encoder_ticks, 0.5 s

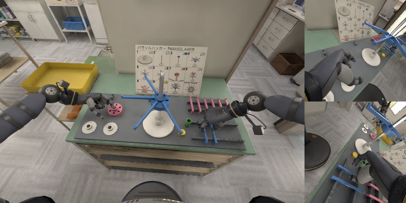R joints 91 73 -117 112 117 -44 -67, 399 -262 88, 0 0 -100, 7 100 0, 30, tips 15 24 125, 24 69 125, 7 69 125, -10 40 66, -21 39 59. L joints 33 63 -43 99 115 -57 7, 462 208 144, -44 -66 -60, -89 43 17, 38, tips 15 -10 124, 15 -83 126, 6 -44 74, -10 -40 66, -21 -39 60. Torso joints 721. Base. Head 0 51. Camera 126 0 627, 63 0 -78, 0 -100 0
3083,2883,714,3324,3383,1547,1281,30,15,24,125,24,69,125,7,69,125,-10,40,66,-21,39,59,2426,2764,1554,3171,3356,1400,2128,38,15,-10,124,15,-83,126,6,-44,74,-10,-40,66,-21,-39,60,721,0,0,2048,2048,2627

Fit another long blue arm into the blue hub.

3045,2853,687,3290,3398,1599,1235,15,15,33,125,24,61,125,6,59,126,-10,40,66,-22,39,59,2425,2763,1553,3170,3356,1402,2126,39,15,-10,124,15,-83,126,7,-44,74,-10,-41,66,-21,-39,60,723,0,0,2048,2047,2627
